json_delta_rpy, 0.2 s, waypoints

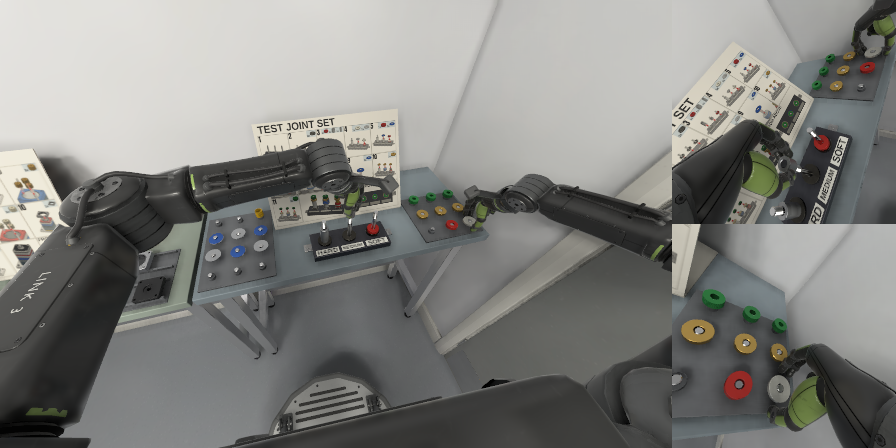R 490 -507 825, -1 -1 -100, 94 -35 0, 50, tips 15 14 124, 24 79 125, 6 80 125, -10 40 66, -22 39 59. L 494 -126 931, 0 0 -100, -85 52 0, 16, tips 15 -32 124, 23 -61 125, 6 -64 125, -10 -43 56, -22 -42 51. Base. Head -10 48. Camera 100 -18 1333, 66 -11 -75, -17 -98 0

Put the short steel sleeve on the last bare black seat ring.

{"right": {"position": {"x": 0.0, "y": 0.3, "z": -1.5}, "grip": 0.52, "thumb": {"thumb_x": 0.1, "thumb_y": -0.4, "thumb_z": 0.0}, "index": {"index_x": 0.0, "index_y": 0.8, "index_z": 0.0}, "middle": {"middle_x": 0.0, "middle_y": 0.6, "middle_z": 0.2}, "ring": {"ring_x": 0.0, "ring_y": 0.0, "ring_z": 0.1}, "little": {"little_x": 0.2, "little_y": 0.0, "little_z": -0.3}}, "left": {"position": {"x": 0.3, "y": 1.1, "z": -1.8}, "rotation": {"roll": 0.1, "pitch": 0.1, "yaw": 0.0}, "grip": 0.01, "thumb": {"thumb_x": 1.0, "thumb_y": -8.2, "thumb_z": -2.0}, "index": {"index_x": -1.0, "index_y": 4.9, "index_z": -2.0}, "middle": {"middle_x": 0.0, "middle_y": 3.8, "middle_z": -1.8}, "ring": {"ring_x": -0.1, "ring_y": -0.3, "ring_z": -0.1}, "little": {"little_x": 0.5, "little_y": 0.4, "little_z": 0.5}}, "base": {"forward": -0.1, "left": 0.0, "turn_left": 0.0}}
